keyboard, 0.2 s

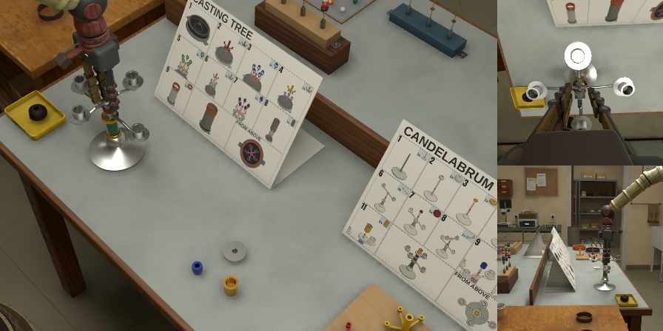R -305 1197 1138, 0 100 1, 70 0 -71, 36. Camera 1382, 1 78 62, 100 -1 0

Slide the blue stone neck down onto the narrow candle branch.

> r14
